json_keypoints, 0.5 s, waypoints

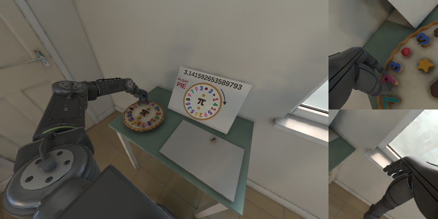R 522 -317 328, 0 0 -100, 100 0 0, 81, tips 13 -10 103, 18 89 104, 3 90 105, -11 90 102, -24 88 86. L 560 524 63, 0 0 -100, -99 15 0, 8, tips 13 -25 105, 13 -53 105, 5 -37 56, -8 -34 50, -18 -34 45. Base. Camera 121 47 587, 59 41 -69, 57 -82 0
{"right": {"points": [521.9, -317.3, 448.0, 471.4, -317.4, 328.1, 572.0, -317.5, 327.9], "thumb": [12.5, -10.4, 103.3], "index": [17.7, 89.0, 104.3], "middle": [3.3, 89.6, 105.3], "ring": [-10.5, 89.9, 102.2], "little": [-23.7, 87.8, 85.8]}, "left": {"points": [560.0, 524.2, 182.9, 546.6, 526.6, 62.9, 573.8, 522.3, 62.9], "thumb": [12.8, -24.5, 104.5], "index": [12.7, -52.8, 105.4], "middle": [5.4, -36.6, 56.4], "ring": [-8.0, -34.5, 50.0], "little": [-18.4, -34.0, 45.5]}, "base": [0.0, 0.0, 0.000]}

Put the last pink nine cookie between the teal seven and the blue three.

{"right": {"points": [521.9, -317.2, 448.1, 471.3, -317.3, 328.2, 571.9, -317.4, 327.9]}, "left": {"points": [560.3, 524.0, 173.8, 550.7, 525.9, 53.7, 570.4, 522.8, 53.8], "thumb": [14.0, -31.2, 103.3], "index": [13.6, -47.1, 104.0], "middle": [5.3, -36.6, 57.1], "ring": [-8.2, -34.9, 50.2], "little": [-18.2, -34.1, 45.4]}, "base": [-0.1, 0.1, 0.000]}
